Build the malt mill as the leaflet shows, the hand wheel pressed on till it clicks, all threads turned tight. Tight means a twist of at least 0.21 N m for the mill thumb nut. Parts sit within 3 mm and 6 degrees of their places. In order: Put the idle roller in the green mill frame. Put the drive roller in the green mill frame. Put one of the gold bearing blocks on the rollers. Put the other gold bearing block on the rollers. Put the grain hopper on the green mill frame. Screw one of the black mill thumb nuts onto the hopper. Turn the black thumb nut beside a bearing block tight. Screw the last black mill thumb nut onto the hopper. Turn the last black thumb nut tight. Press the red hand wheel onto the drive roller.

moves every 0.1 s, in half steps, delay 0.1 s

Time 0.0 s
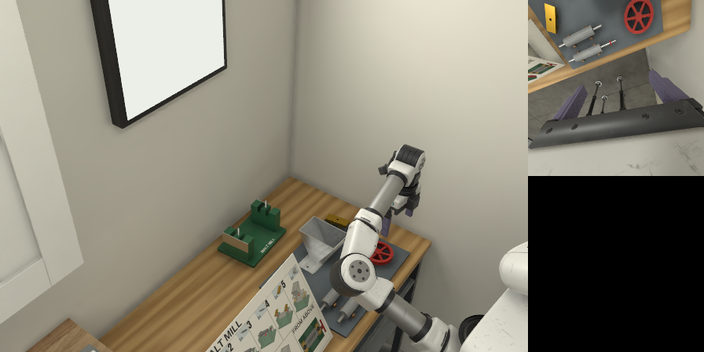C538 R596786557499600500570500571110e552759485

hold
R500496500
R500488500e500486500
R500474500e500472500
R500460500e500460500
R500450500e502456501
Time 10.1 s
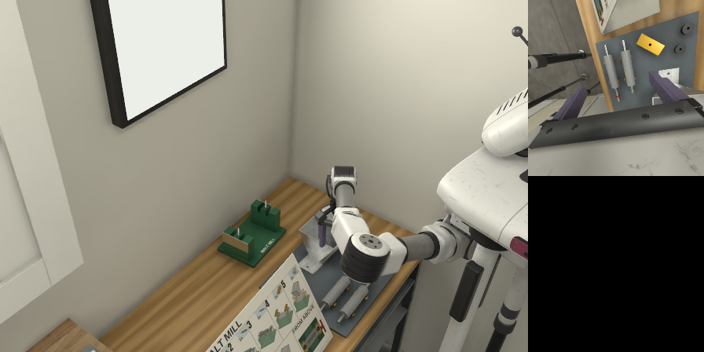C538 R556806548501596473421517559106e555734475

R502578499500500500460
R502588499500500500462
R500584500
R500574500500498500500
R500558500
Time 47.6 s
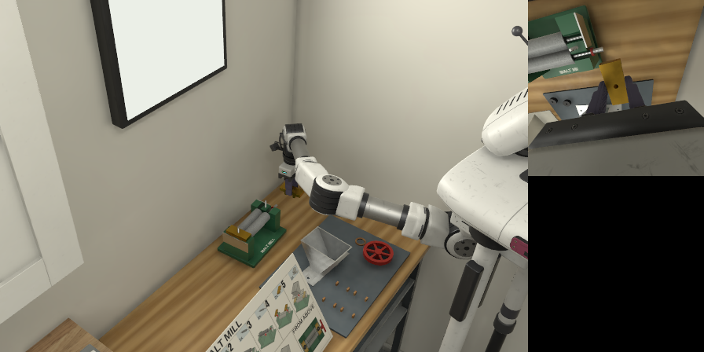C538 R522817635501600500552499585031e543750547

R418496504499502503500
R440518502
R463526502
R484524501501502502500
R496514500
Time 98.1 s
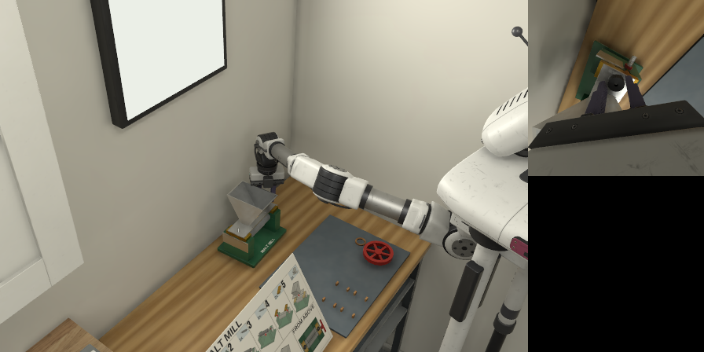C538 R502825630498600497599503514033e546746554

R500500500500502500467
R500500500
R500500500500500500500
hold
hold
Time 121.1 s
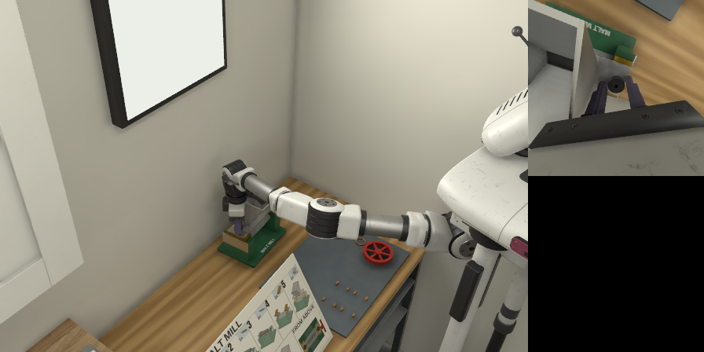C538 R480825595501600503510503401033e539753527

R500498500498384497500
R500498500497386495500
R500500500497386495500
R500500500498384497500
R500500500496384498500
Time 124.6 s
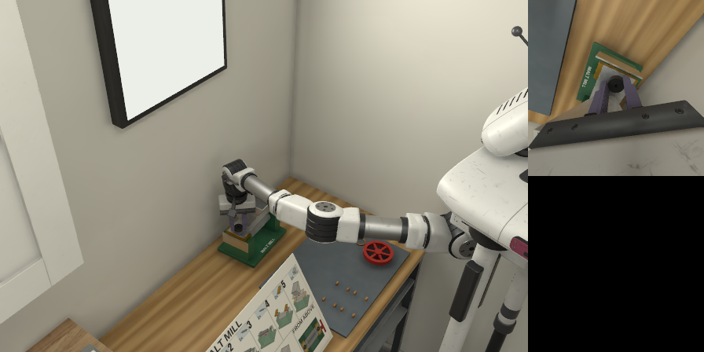C538 R480825595501600502400501499026e539756527

R501498502504616502500
R501498502504616502500
R501498502505616504500
R501498502505616504500
R501498502503616505500
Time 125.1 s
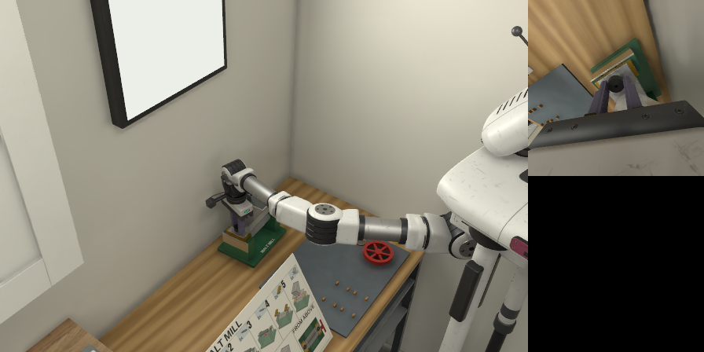C538 R480825595502600503448499586026e539758527

R501498502503618505500
R501498502505618504500
R501498502504616502500
R501498502504608502500
R501498502506570501500
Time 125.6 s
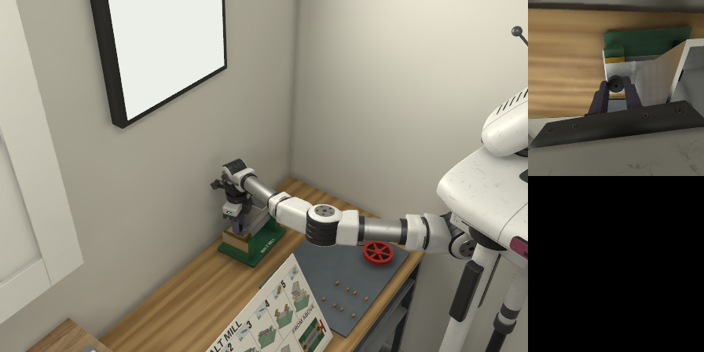C538 R480825595502600502547498588026e539759527

R501498502504528500500
hold
R501498502502500499500
R501498502502500499510
R501498502502500499507
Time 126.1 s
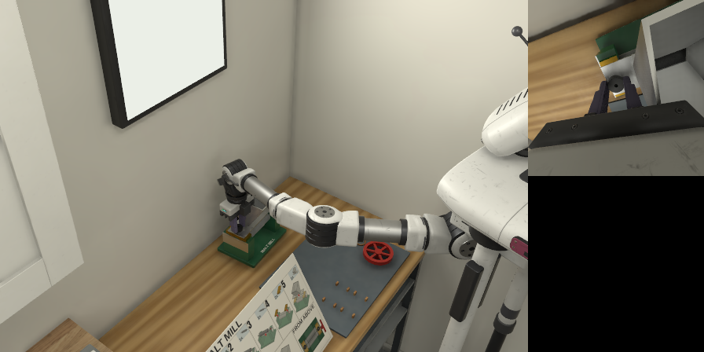C538 R480825595501600502565497576026e539759527

hold
hold
hold
hold
R499502498500492500500
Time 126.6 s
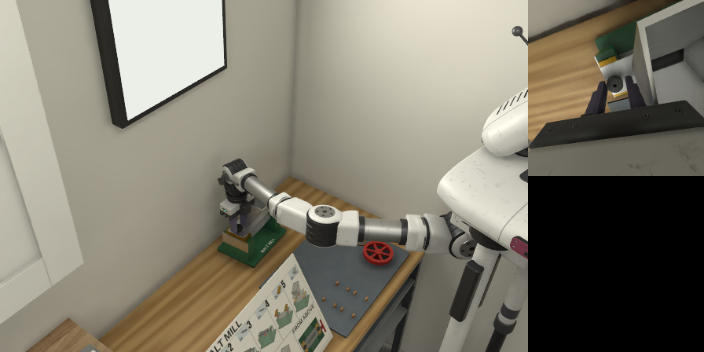C538 R480825595502600503565497576033e539759527

R499502498499454498500
R500500500498412497500
R500500500498388497500
R500500500498384497500
R500500500498384497500
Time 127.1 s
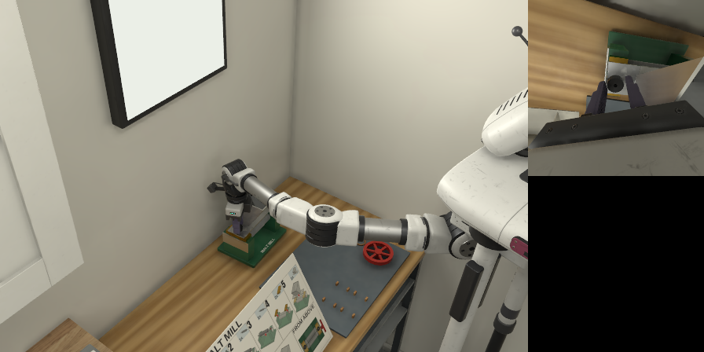C538 R480825595502600503508497600033e539759527

R500498500498384497500
R500500500498384497500
R500500500498384497500
R500500500498384497500
R500500500498384497500
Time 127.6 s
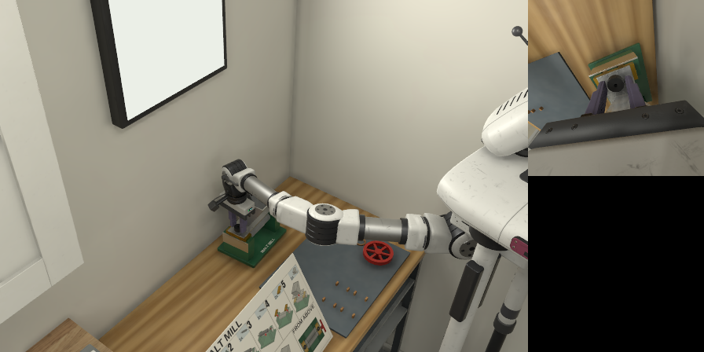C538 R480825595502600503418499558033e539758527

R500500500497384495500
R500500500497384495500
R500500500496384498500
R500500500496384498500e503484501
R500500500498384497500
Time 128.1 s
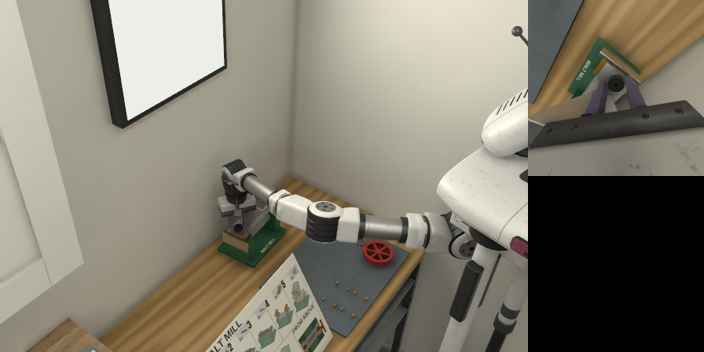C538 R480825595502600503409503459033e539756527

R499500498498384497500
R500500500498384497500
R500500500498384497500
R500500500498384497500
R500500500496382498500
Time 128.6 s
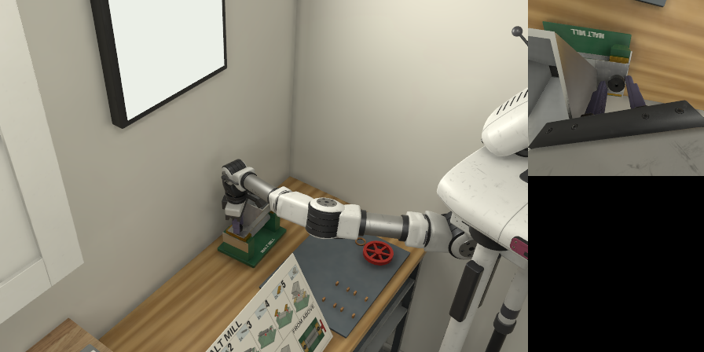C538 R480825595502600503489504401033e539753528

R500500500496382498500
R500500500498384497500
R500500500498384497500
R500500500498384497500
R500500500498384497500
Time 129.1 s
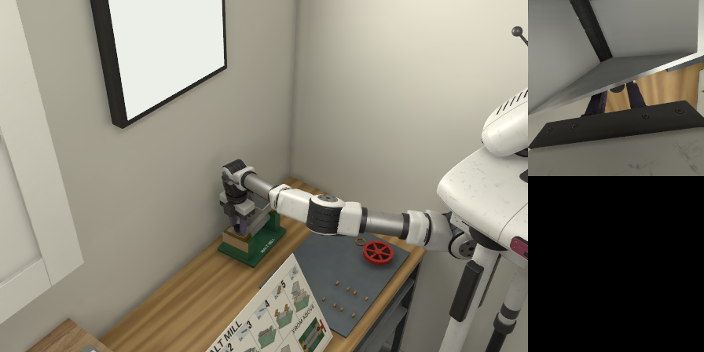C538 R480825595501600503581501441033e539751528

R500498500498384497500
R500498500497384495500
R500500500498392497500
R500502500499430498500
R500500500499472498500
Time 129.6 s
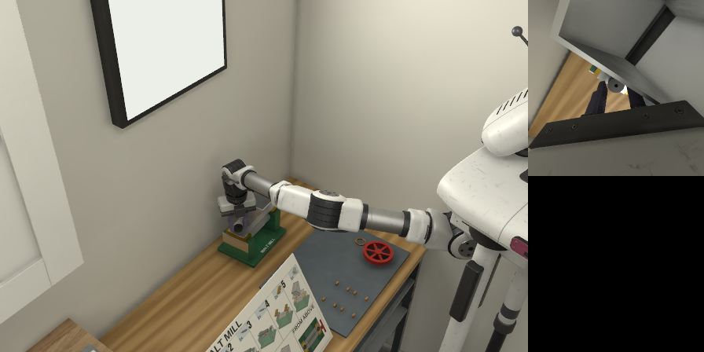C538 R480825595501600503594498534033e540748530

hold
hold
R502500499500500500467
hold
hold
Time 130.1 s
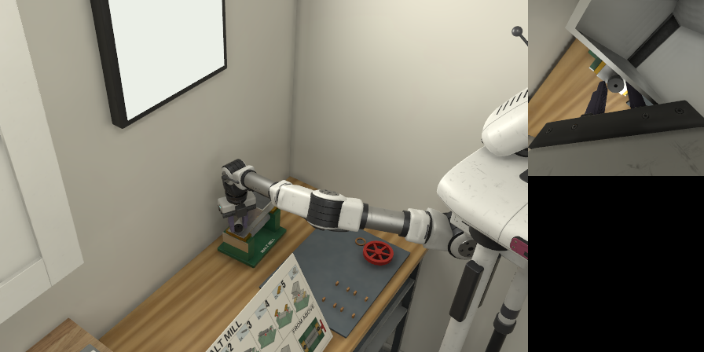C538 R480825595502600503592497540033e540748530

hold
R500500500500508500500
R500500500501548502500
R500500500502590503500
R500500500502612503500
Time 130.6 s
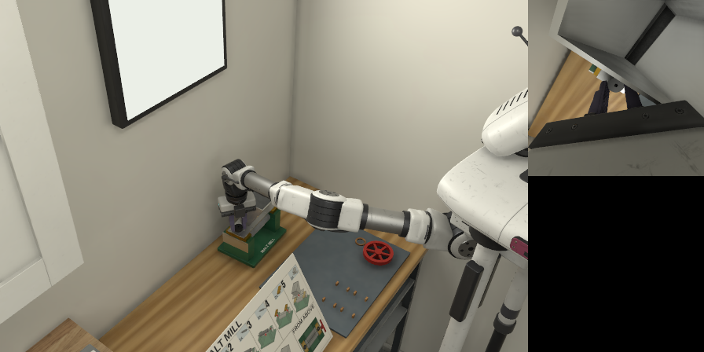C538 R480825595502600503598498519026e540748530

R501500502502614503500
R501500502503616505500
R501500502505616504500
R501500502504616502500
R501500502504616502500
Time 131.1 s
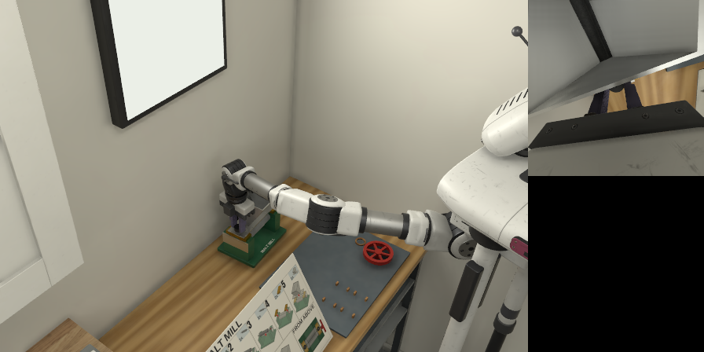C538 R480825595502600503567501426026e539751529

R501500502505616504500
R501500502505616504500
R501500502505618504500
R501500502505618504500
R501500502507616503500
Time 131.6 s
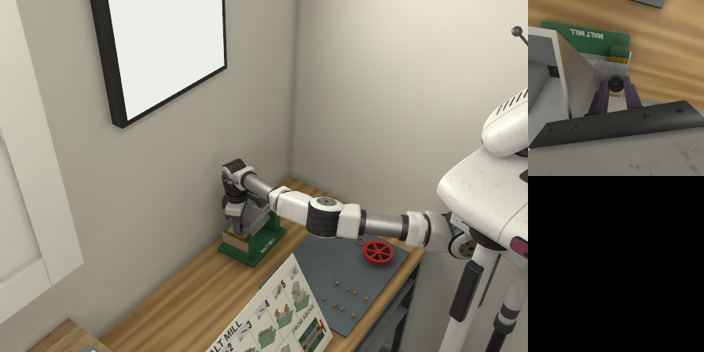C538 R480825595502600502469502405026e539753529

R501500502506616501500
R501500502506616501500
R501500502504616502500
R501500502504616502500
R501500502504616502500
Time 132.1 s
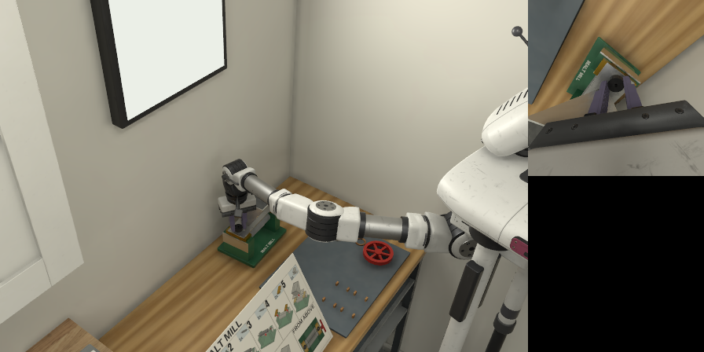C538 R480825595501600502402502478026e539755527

R500500500504616502500
R501500502504616502500
R501500502502616503500
R501498502503618505500
R501498502505618504500
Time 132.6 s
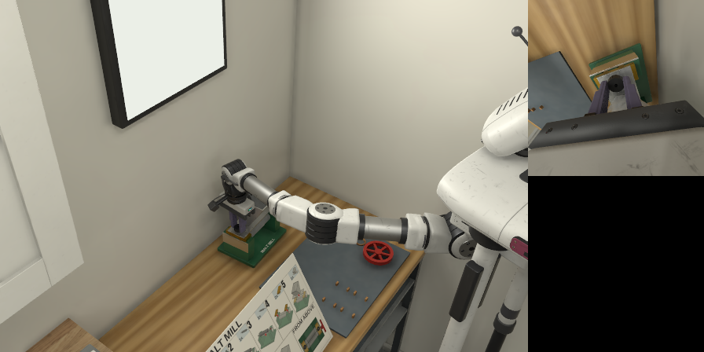C538 R480825595502600502431500573026e539757527

R501500502505616504500
R501500502505616504500
R501500502505616504500
R501500502504616502500
R501500502504610502500
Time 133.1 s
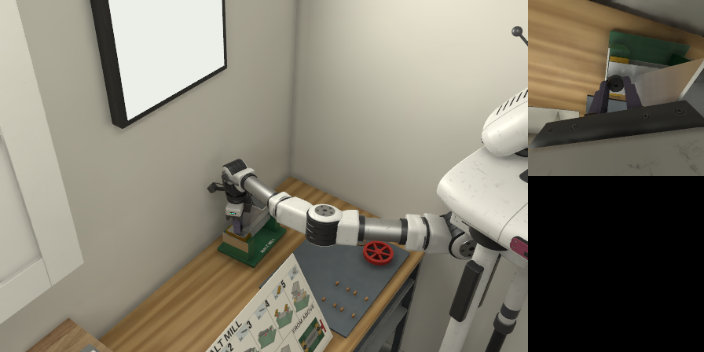C538 R480825595502600502528498596026e539758527

R501500502504570502500
R501498502503528501500
hold
hold
R501498502502500499510
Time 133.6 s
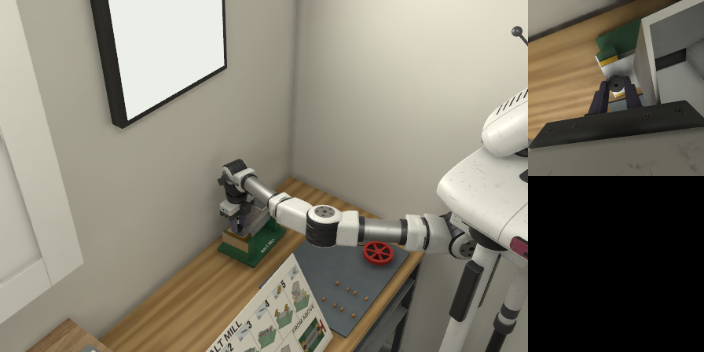C538 R480825595501600502565498576026e539759527

R501498502502500499507
hold
hold
R499500498502492499500
R499502498499454498500
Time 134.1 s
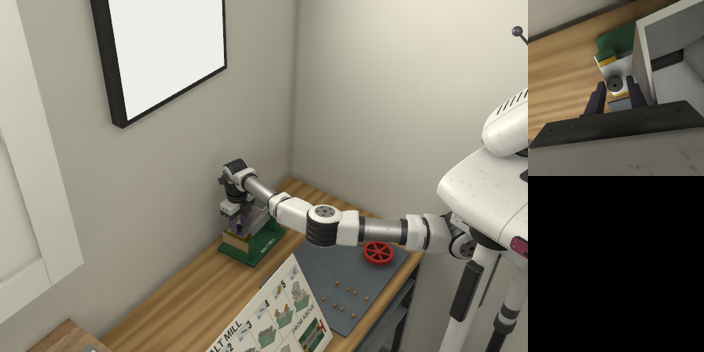C538 R480825595502600503565497576034e539759527

R499502498498410497500
R500500500498388497500
R500500500498384497500
R500500500498384497500
R500500500498384497500
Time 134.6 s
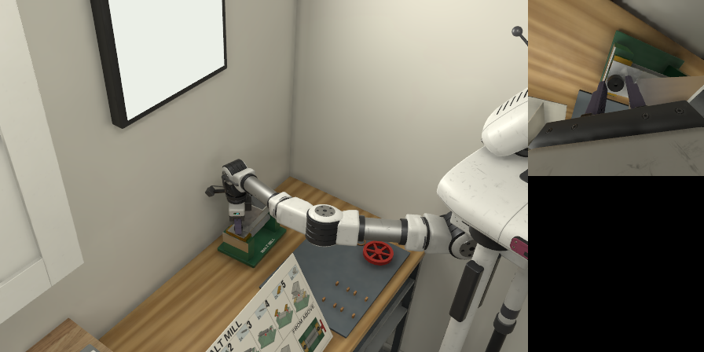C538 R480825595502600503487497599033e539758527

R500500500498384497500
R500500500498384497500
R500500500498384497500
R500500500498384497500
R500500500498384497500
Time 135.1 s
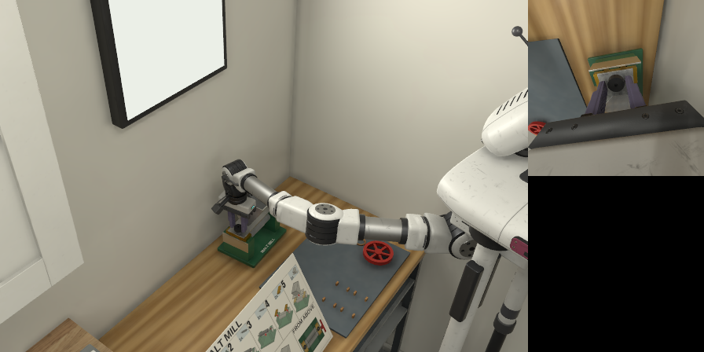C538 R480825595502600503408500539033e539757527

R500500500498384497500
R500500500497384495500
R500500500497384495500
R500500500496384498500
R500500500496384498500
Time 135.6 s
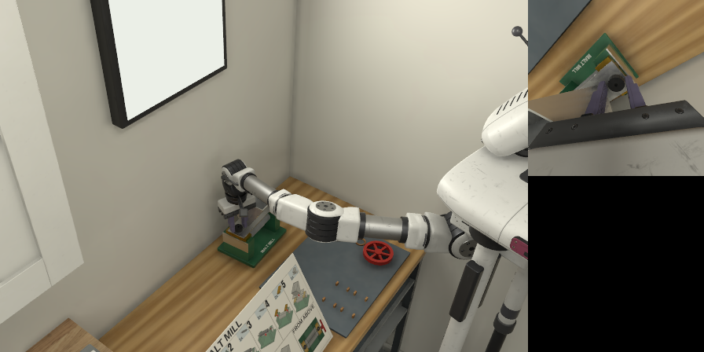C538 R480825595502600503419504441033e539756527

R500500500498384497500
R500498500498384497500
R499500498498384497500
R500500500498384497500
R500500500498384497500e500484507
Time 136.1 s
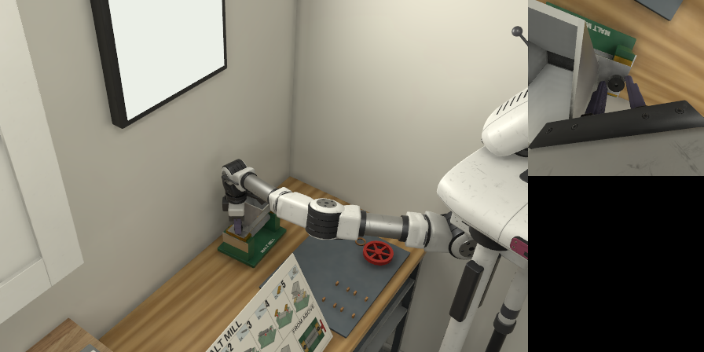C538 R480825595502600503510503401033e539754528

R500500500496384498500
R500498500496384498500
R500500500498384497500
R500500500498384497500
R500500500498384497500
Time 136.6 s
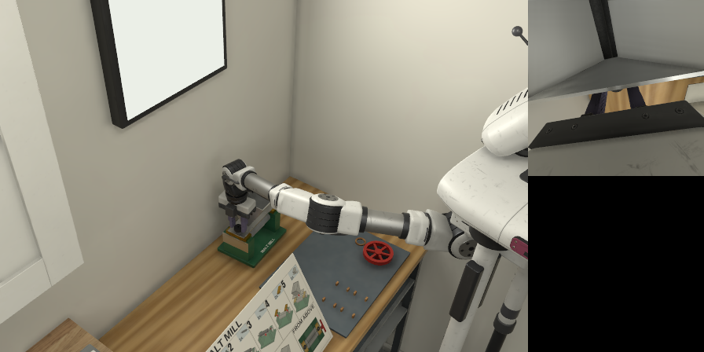C538 R480825595501600503591500458033e539750529

R500500500498384497500
R500500500498392497500
R500500500498430497500
R500500500499472498500
R500500500
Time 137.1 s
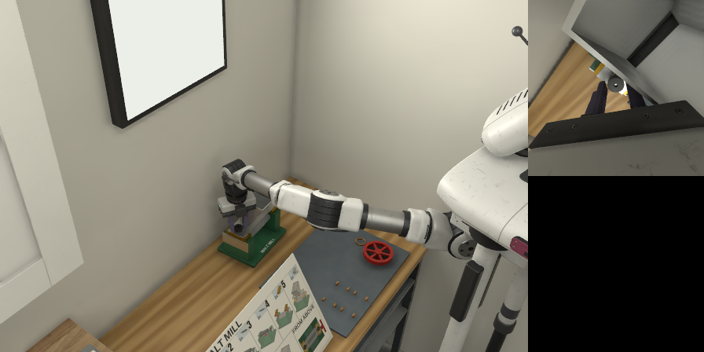C538 R480825595502600503592497539033e540748530

hold
R500500500500500500467
hold
hold
hold
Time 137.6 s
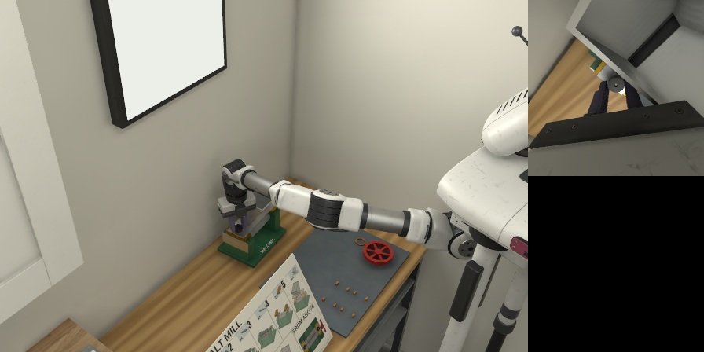C538 R480825595502600503592497539027e540748530

R500500500500508500500
R500500500501546502500
R500500500502588503500
R500500500502612503500
R500500500502616503500
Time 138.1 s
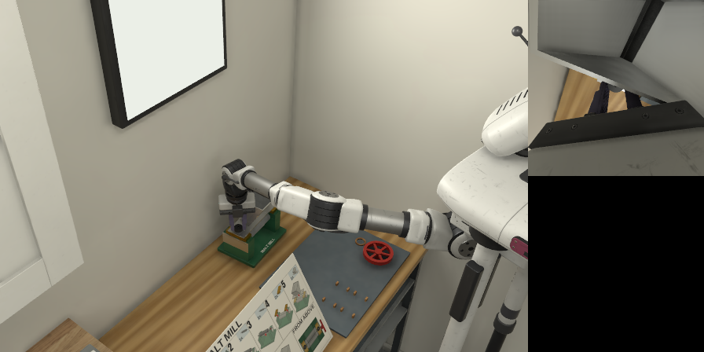C538 R480825595502600503600498499026e540749530

R500500500502616503500
R500500500505616504500
R500500500505616504500
R500500500505616504500
R500500500503616505500
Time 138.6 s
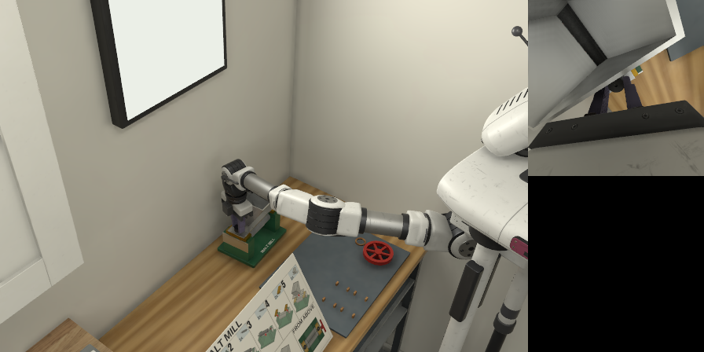C538 R480825595502600503550501413026e539751529

R500500500505616504500
R500500500505618504500
R500498500505616504500
R500498500505616504500
R499498503504616502500
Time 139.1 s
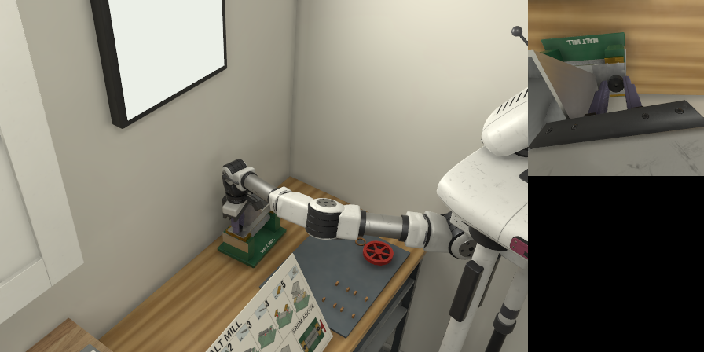C538 R480825595501600502451502413026e539754528

R499498503504616502500
R501498502506616501500
R501498502506616501500
R501498502504616502500
R501498502504616502500
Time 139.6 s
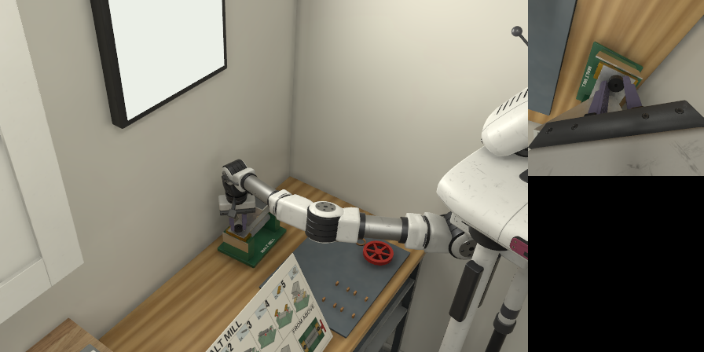C538 R480825595502600503400502498026e539756527

R501498502504618502500
R501498502503618505500
R501498502503616505500
R501498502503616505500
R501498502504616502500
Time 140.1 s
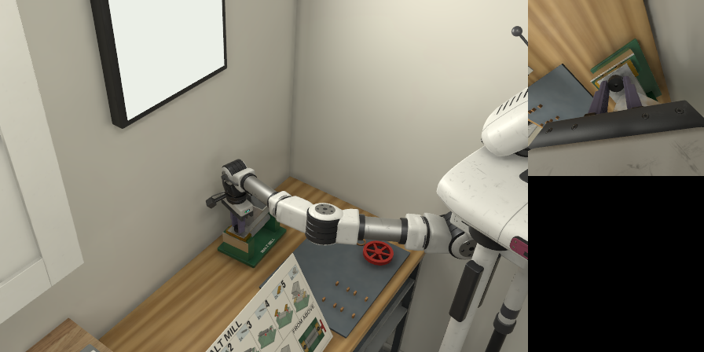C538 R480825595502600502448499585026e539757527

R501498502504616502500
R501498502505616504500
R501498502505618504500
R501498502504610502500
R501498502503570501500
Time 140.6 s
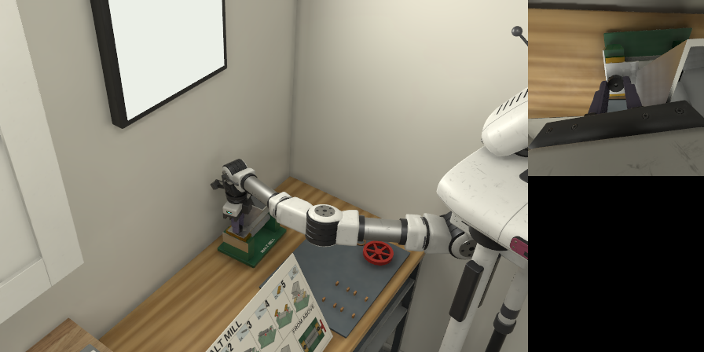C538 R480825595501600502547498588026e539759527

R501498502503528501500
hold
hold
R501498502502500499510
R501498502502500499507
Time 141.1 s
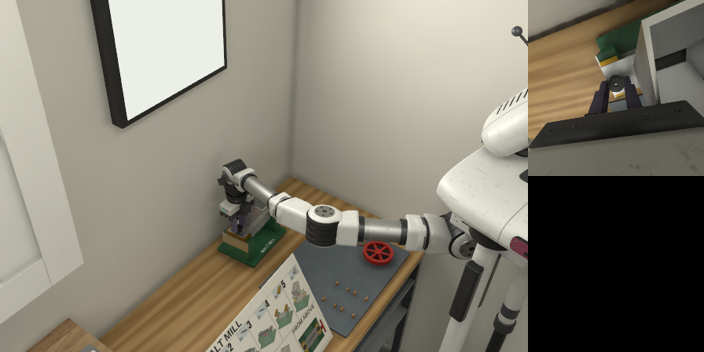C538 R480825595501600502565498576026e539759527

hold
hold
hold
hold
R499502498502492499500
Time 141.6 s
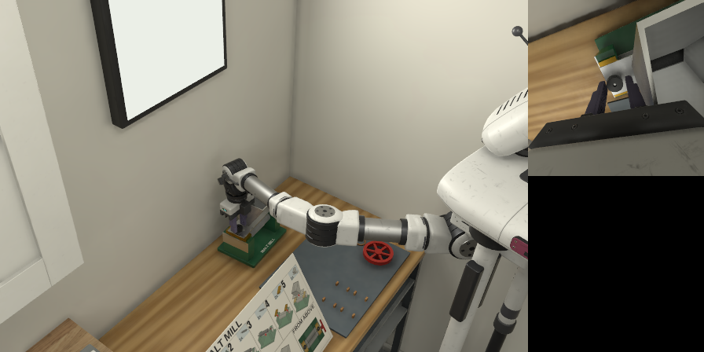C538 R480825595502600503565497576033e539759527

R499502498499454498500
R500500500499412498500
R500500500498390497500
R500500500498386497500
R500500500498384497500
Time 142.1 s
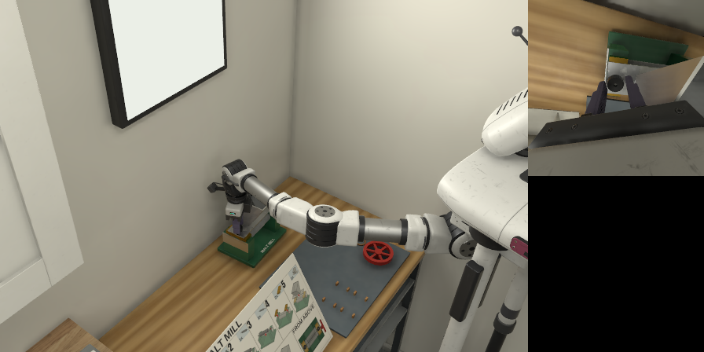C538 R480825595502600503509497600033e539759526

R500500500498384497500
R501500497497384495500
R500500500497386495500
R501500502498386497500
R500500500496386498500
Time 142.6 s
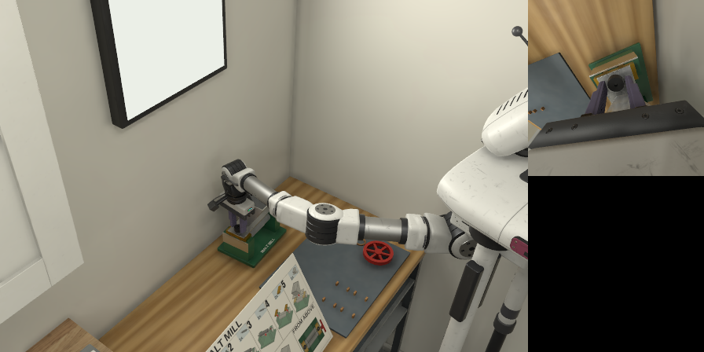C538 R480825595502600503419500559033e539757527

R499500498496384498500
R500500500498384497500
R500500500498386497500
R500498500498386497500
R500500500498384497500
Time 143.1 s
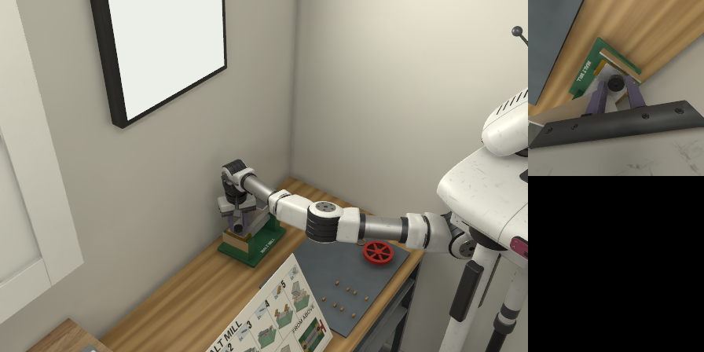C538 R480825595502600503408503461033e539756527

R500500500498384497500
R500500500496386498500
R500500500496386498500
R500500500498384497500
R500500500498384497500
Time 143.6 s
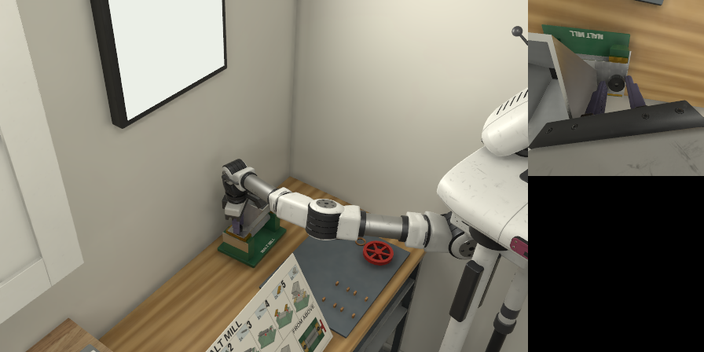C538 R480825595502600503486503401033e539754528

R500500500498386497500
R500500500498386497500
R500500500498384497500
R500498500498384497500
R500500500496386498500
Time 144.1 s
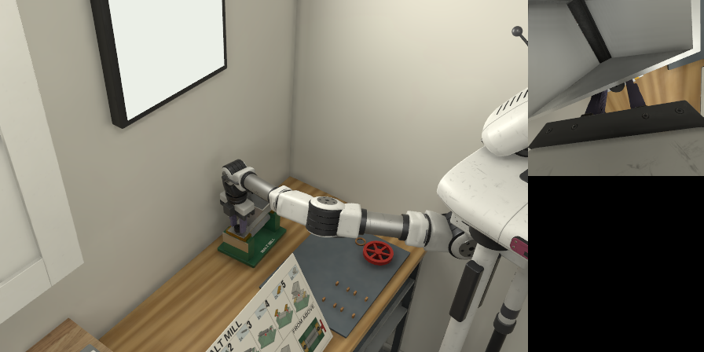C538 R480825595502600504578501437033e539752528

R500500500498394497500
R500500500498430497500
Re503490505
hold
hold
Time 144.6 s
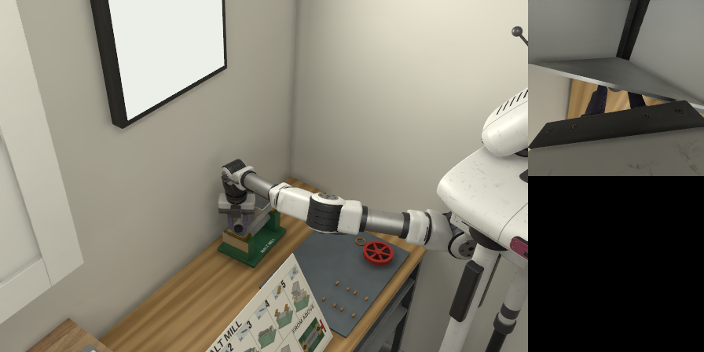C538 R480825595502600503600498494033e540750529

R500500500500500500467
hold
hold
hold
hold
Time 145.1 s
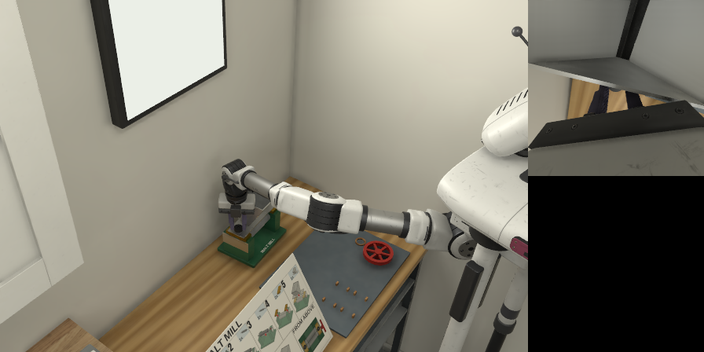C538 R480825595502600503600498494027e540749529

hold
R500500500500508500500
R500500500501544502500
R500500500502586503500
R500500500502608503500
